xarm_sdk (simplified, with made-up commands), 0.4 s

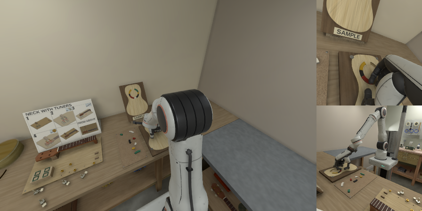R 572 -103 19, -4 4 -100, 77 -64 -5, 6, tips 24 46 155, 26 85 153, 9 62 105, -14 57 93, -30 56 85. Base. Camera 19 118 726, 74 -35 -58, -43 -90 0
arm.set_servo_cartesian([572.5, -103.3, 19.4, -177.1, -0.3, 50.2])
arm.set_gripper_position(37)
arm.move_thumb(24.3, 46.0, 154.8)
arm.move_index(25.7, 85.0, 153.5)
arm.move_middle(8.8, 61.5, 105.1)
arm.move_ring(-14.0, 57.1, 93.4)
arm.move_little(-30.0, 55.6, 85.0)
base.move(0.0, 0.0, 0.0)

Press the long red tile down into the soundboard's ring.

arm.set_servo_cartesian([568.4, -101.7, 3.0, -176.2, 0.1, 50.3])
arm.set_gripper_position(47)
arm.move_thumb(24.3, 46.6, 154.2)
arm.move_index(24.0, 89.2, 158.8)
arm.move_middle(8.7, 62.1, 105.2)
arm.move_ring(-14.1, 57.2, 92.9)
arm.move_little(-29.6, 56.0, 84.5)
base.move(0.0, 0.1, 0.0)
